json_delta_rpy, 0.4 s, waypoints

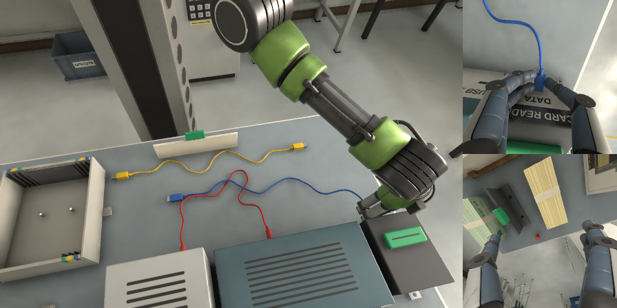R 569 -470 987, 0 0 -100, 100 0 0, 126, tips 0 -75 146, 12 74 147, -12 74 147. L 379 655 880, 3 -5 -100, -29 96 -5, 12, tips 0 15 144, 12 -14 147, -12 -15 146. Base. Camera 604 346 1456, -53 -4 -85, -7 100 0

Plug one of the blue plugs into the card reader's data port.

{"right": {"position": {"x": 0.3, "y": 0.1, "z": 0.0}, "rotation": {"roll": 0.0, "pitch": -0.1, "yaw": 0.0}}, "left": {"position": {"x": -1.6, "y": -0.3, "z": 0.1}, "rotation": {"roll": -0.2, "pitch": 1.1, "yaw": 0.5}, "grip": 0.00, "thumb": {"thumb_x": 0.0, "thumb_y": -16.9, "thumb_z": -7.6}, "index": {"index_x": 0.0, "index_y": 14.0, "index_z": -5.9}, "middle": {"middle_x": 0.0, "middle_y": 13.4, "middle_z": -5.0}}, "base": {"forward": -0.3, "left": -0.1, "turn_left": 0.0}}
